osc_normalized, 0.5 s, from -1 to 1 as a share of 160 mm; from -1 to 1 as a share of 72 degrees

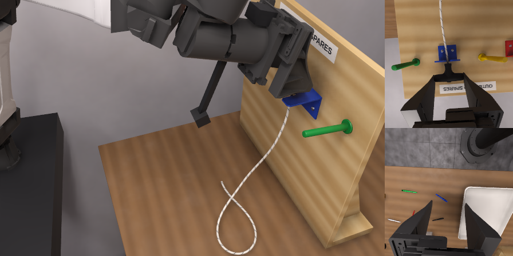R 399 -301 81, 1 -1 -100, -7 100 -1, 75. L 576 118 307, 94 13 -32, -14 99 -2, 64. Camera 325 -321 644, 16 72 -68, 97 -22 -1

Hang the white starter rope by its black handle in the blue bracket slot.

[0.000, 0.000, 0.000, 0.000, 0.000, 0.000, -1.00, 0.021, -0.004, -0.027, -0.006, -0.006, 0.001, -0.44]
